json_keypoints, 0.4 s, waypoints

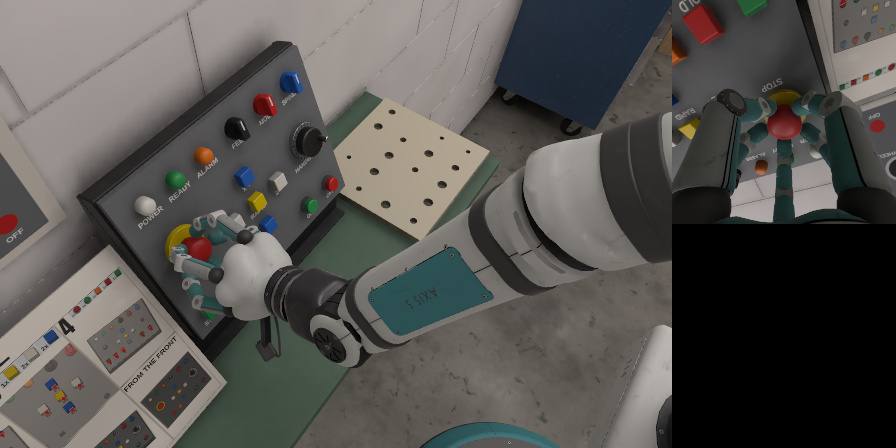R 671 137 226, 93 0 -38, 37 18 91, 36, tips 0 -26 146, 26 -8 146, 16 21 146, -15 21 146, -24 -8 146. Base. Camera 335 341 831, 31 -47 -83, -81 -59 4
{"arm": {"points": [559.9, 137.6, 270.8, 660.7, 132.2, 200.0, 681.6, 142.5, 251.4], "thumb": [0.0, -26.5, 145.9], "index": [25.6, -7.8, 146.4], "middle": [15.7, 21.1, 146.3], "ring": [-15.0, 21.2, 146.0], "little": [-24.4, -8.3, 145.9]}, "base": [0.0, 0.0, 0.000]}

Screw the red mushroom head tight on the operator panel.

{"arm": {"points": [559.6, 137.7, 271.3, 662.2, 115.3, 205.0, 679.4, 160.3, 247.3], "thumb": [0.0, -30.5, 144.9], "index": [28.6, -8.8, 145.4], "middle": [17.7, 24.1, 145.3], "ring": [-17.0, 24.2, 145.0], "little": [-28.4, -9.3, 145.9]}, "base": [0.1, -0.1, 0.000]}
